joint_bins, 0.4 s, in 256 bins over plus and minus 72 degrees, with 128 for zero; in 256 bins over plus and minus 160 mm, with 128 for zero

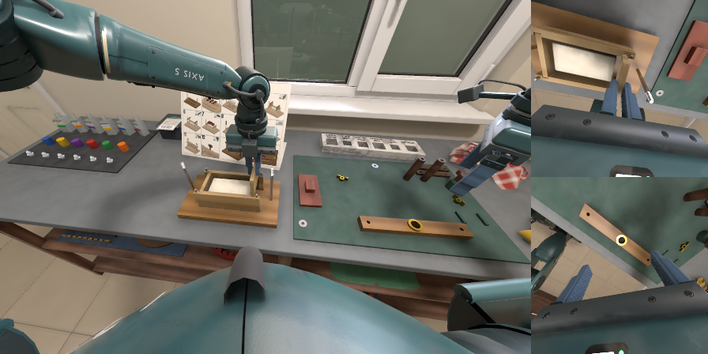R joints 107 91 -87 115 -81 108 -14, 329 -431 225, 0 0 -100, 65 -76 0, 97. L joints 118 6 -121 86 -57 68 55, 456 -3 150, -1 1 -100, -19 -98 0, 9. Torso joints 352. Base. Camera 109 -6 481, 69 -6 -72, -8 -100 0

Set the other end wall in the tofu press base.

128 128 128 128 128 128 128 224 129 129 127 133 124 123 132 0 128 128 128 128
